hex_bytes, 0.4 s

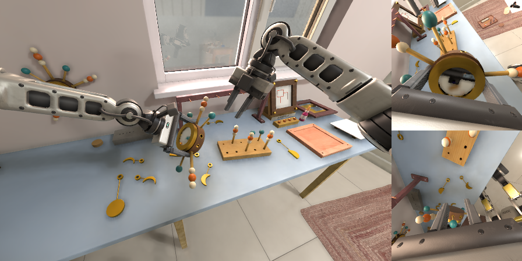R 125 223 380, -37 92 -8, 66 20 -73, 36. L -19 305 333, 73 64 23, -15 47 -87, 104. Base. Camera 486, 0 63 78, 100 0 0

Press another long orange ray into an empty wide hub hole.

BFA9F897E64CB4C7E2ACE8018018027F87FDEDD24B800800800
